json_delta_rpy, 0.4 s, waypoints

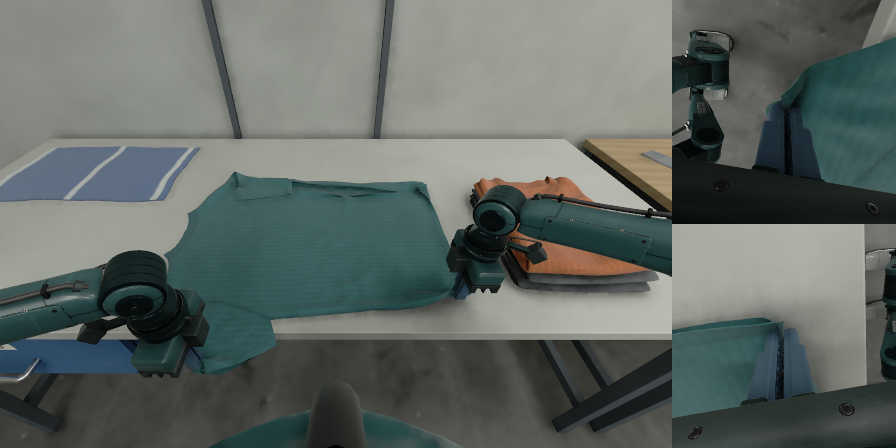R 457 -246 846, 0 1 -100, -100 -1 0, 3. L 324 234 847, 2 1 -100, 100 0 2, 2. Base. Head 0 42. Camera 113 0 1335, 74 0 -67, 0 -100 0

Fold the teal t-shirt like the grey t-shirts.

{"right": {"position": {"x": -58.0, "y": -0.1, "z": 1.1}, "rotation": {"roll": 0.1, "pitch": 0.3, "yaw": 0.0}, "grip": 0.01}, "left": {"position": {"x": -53.8, "y": 0.2, "z": 0.6}, "rotation": {"roll": 0.0, "pitch": 0.2, "yaw": 0.0}, "grip": 0.00}, "base": {"forward": 0.2, "left": 0.0, "turn_left": 0.0}, "head": {"pan": 0.0, "tilt": -0.1}}
